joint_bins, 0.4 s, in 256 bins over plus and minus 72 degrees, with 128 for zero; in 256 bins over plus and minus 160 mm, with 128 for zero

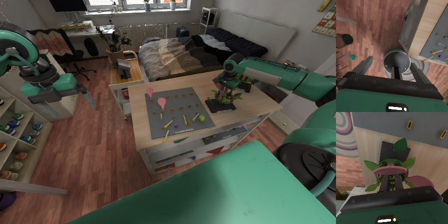R joints 83 80 -87 101 77 -88 -82, 529 -557 978, 3 -19 -98, 97 24 -1, 14. L joints 103 46 -84 115 -75 100 -109, 502 192 1143, 0 0 -100, 0 -100 0, 110. Torso joints 654. Base. Camera 136 -20 1444, 60 -24 -76, -36 -93 1

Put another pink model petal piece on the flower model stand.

127 128 128 128 127 130 128 22 128 128 128 128 128 128 128 255 128 128 128 128
